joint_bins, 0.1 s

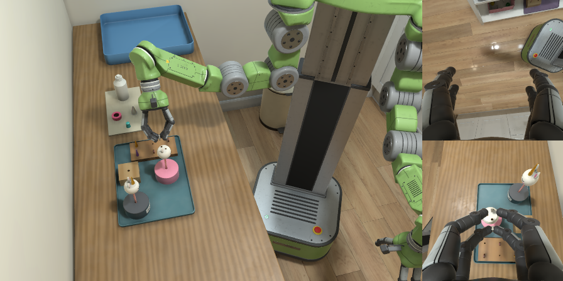R joints 61 -2 79 47 144 164 123, 413 -513 194, 47 28 -84, 52 -86 0, 13, tips 19 -15 146, 18 15 146, -18 7 146, -18 -8 146. L joints 9 5 55 50 129 140 139, 561 258 41, 3 -4 -100, -94 -34 -1, 126, tips 18 74 147, 18 -74 147, -18 -74 147, -18 74 147. Torso joints 697. Base. Camera 1130 -122 1106, -62 -19 -76, -29 96 0

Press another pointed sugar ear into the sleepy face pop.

128 128 128 128 128 128 128 27 128 128 128 128 128 128 128 128 128 128 128 128 128 128 128 128 128 128 128 255 128 128 128 128 128 128 128 128 128 128 128 128 128 128 128 128
